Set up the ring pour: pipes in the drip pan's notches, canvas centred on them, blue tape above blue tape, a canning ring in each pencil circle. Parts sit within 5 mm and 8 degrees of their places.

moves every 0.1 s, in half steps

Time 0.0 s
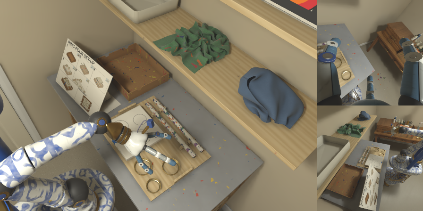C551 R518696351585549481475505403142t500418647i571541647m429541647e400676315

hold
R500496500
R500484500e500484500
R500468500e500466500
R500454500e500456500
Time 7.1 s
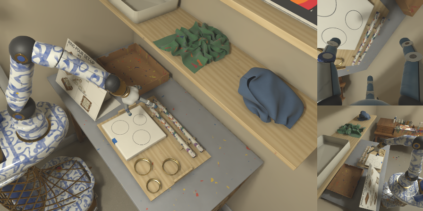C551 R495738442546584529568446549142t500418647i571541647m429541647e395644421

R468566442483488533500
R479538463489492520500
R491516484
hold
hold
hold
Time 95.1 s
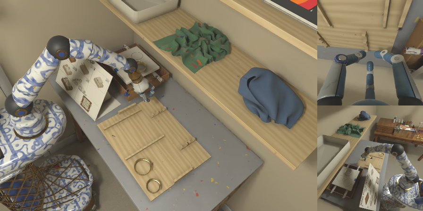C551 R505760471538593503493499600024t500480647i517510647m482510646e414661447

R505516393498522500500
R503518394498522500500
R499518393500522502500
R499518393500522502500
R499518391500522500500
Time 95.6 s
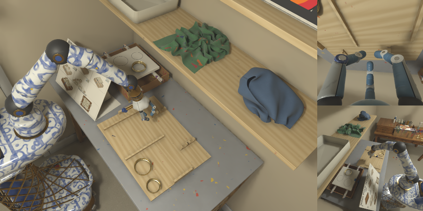C551 R506765443537593495514499599024t500480647i517510647m482510646e416660439

R498518395500522500500
R497518393498522500500
R497520393498522500500
R497520393500522500500
R499520393500522500500
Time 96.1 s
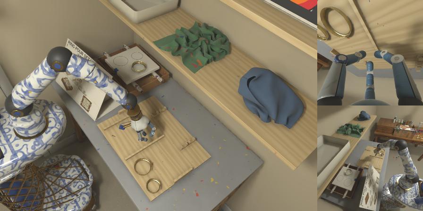C551 R505770415536593488533499594024t500480647i517510647m482510646e420662430

R501524400500520500500
R503528413500516500500
R505534440500510500500
R509532467498506500500
R507522487
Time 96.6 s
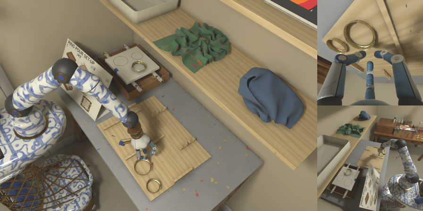C551 R507778395534593484545499590024t500480647i517510647m482510646e426667421

hold
hold
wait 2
R500500500
hold
hold
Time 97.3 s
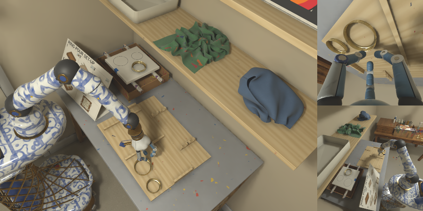C551 R507779395534593483545500589024t500480647i517510647m482510646e426668421

R502514502
R501530504
R501534506
R501530504
R500526502
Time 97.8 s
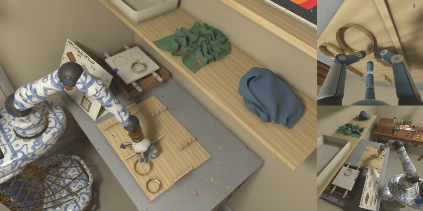C551 R508786396534593483545500589024t500480647i517510647m482510646e429672422

R500522502t500503500i498498500m502499500
R500514502t500505500i496497500m504498500
R500506500t500505500
R500504500t500505500i496497500m504498500
Rt500505500i496498500m504498500
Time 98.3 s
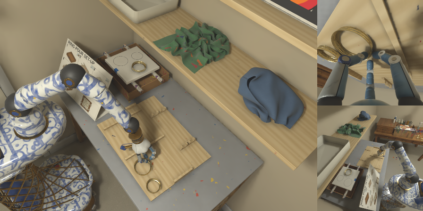C551 R508789396534593483545500589012t500487647i513507647m487508646e431674422

R500502500t500505500i495498500m504498500
R500502500t500505500i495498500m504498500
R500502500t500505500i495497500m504498500
Rt500501500i500499500m504497500
Rm502498500
Rt500506497i494496496m505497497
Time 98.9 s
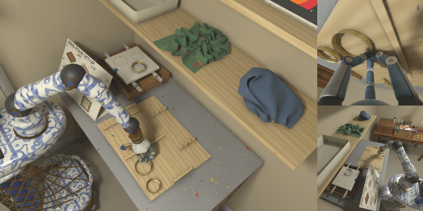C551 R508789396534593483545500589003t500490647i508506647m492505647e431674422

R498484500t500510495i489493494m509494494
R498466500t500513493i486491491m512492491
R500458500m511492492
R502462500m510493493
R502476500i488491492
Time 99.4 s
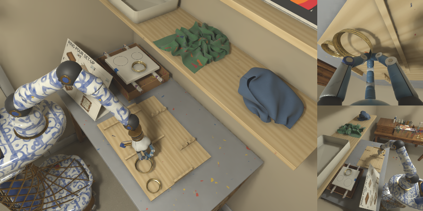C551 R507782396534593483545500589000t500492646i506505646m494505645e428670422

hold
hold
hold
R499478504500498500500
R499458512500496500500
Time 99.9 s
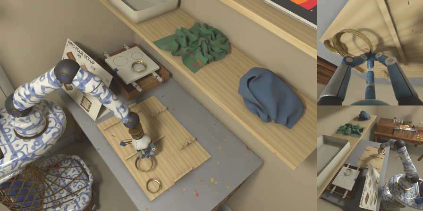C551 R508778396534593484544500590000t500492646i506505646m494505645e426668422

R499458534500492500500
R499470559500486500500
R500476584500482500500i489490492m509492494
R499478600500478502500e483486541
R501478609500476502500e482486543
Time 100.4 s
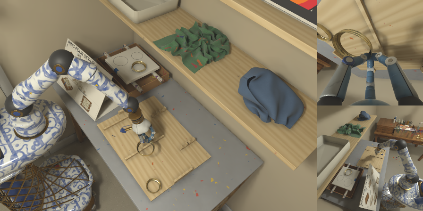C551 R507770416536593489530500595000t500492646i506505646m494504646e421663429

R501480609500474500500e484488537
R501478609502474500500
R498478612502474500500
R498480610500476500500
R498480610500476500500
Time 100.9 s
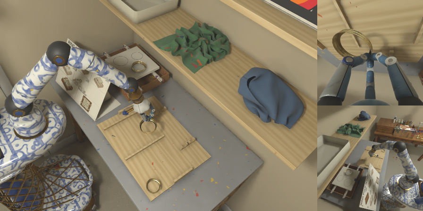C551 R507765446537593497507500600000t500492646i506505646m494504646e417661438

R499478608500476500500
R496478610502474500500
R490482612502474500500
R482484609500474500500
R476484609500474500500
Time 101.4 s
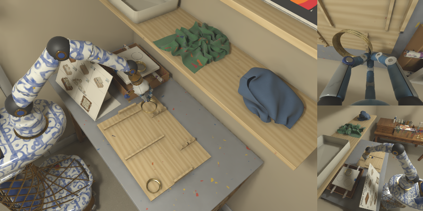C551 R504760475537593506484500599000t500492646i506505646m494504646e415661446

R471486606500474500500t501512494i489489492m508492494
R464488607502474500500
R457490601502474500500
R451492600500474500500
R446494599500474500500
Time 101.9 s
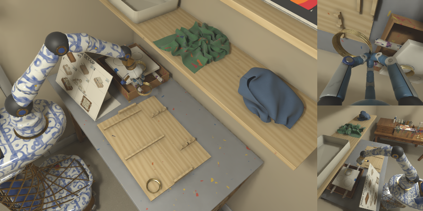C551 R492757502534593514461500592000t500492647i506504646m494504646e411661453

R440496595502476500500
R437496591502476500500
R435496592500476500500
R435496592500476500500e476504536
R435498592502476500500
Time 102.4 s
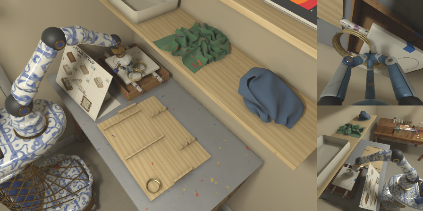C551 R475756527530593521442500582000t500492647i506504646m494504646e405661461

R435498590502476500500
R438498589500476500500t501512493i490489492m507492494
R435498592500476500500
R433498592502476500500
R438498587502478500500
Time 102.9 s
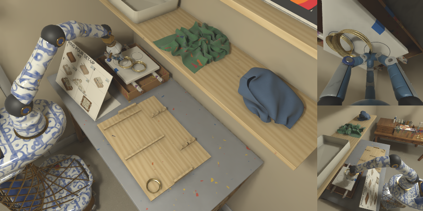C551 R458756551525593528426500567000t500492647i506504646m493504645e401665470

R450504579500480500500
R463514568500484500500
R478522553502488500500t501513493m506492495
R489522539502492498500
R495516521
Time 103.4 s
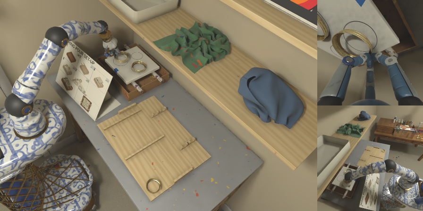C551 R450760566522593530419500558000t500492647i506504646m493504645e401673479

hold
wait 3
R500500500
hold
hold
R497514497
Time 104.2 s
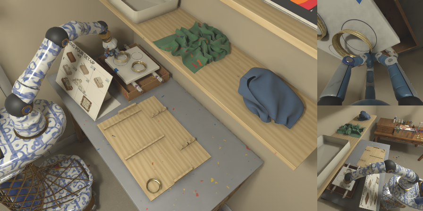C551 R450760566522593531419500558000t500492647i506504646m493504645e401674479

R491526494t501513493m505492496
R493528494
R497522495
R498512498
Rt501510495i492492495m504494497
